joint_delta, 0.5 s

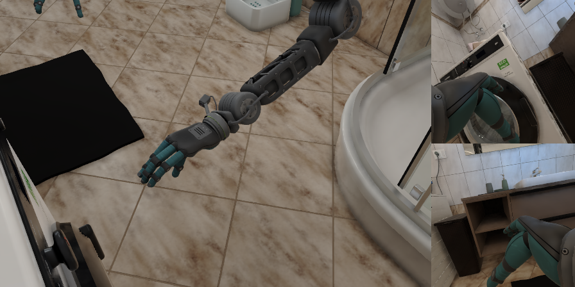R joints -54 96 -49 133 112 95 18, 184 -404 647, 71 26 -65, 53 -81 25, 96, tips 15 -12 123, 21 106 124, 4 106 125, -13 107 122. L joints -4 25 -22 95 -12 -1 41, 558 154 584, 61 -34 -71, -70 17 -69, 96, tips 15 12 123, 21 -101 126, 4 -107 125, -13 -107 122. Torso joints 156. Camera 960 466 1207, -62 -29 -73, -41 91 -1

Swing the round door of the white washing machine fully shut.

done
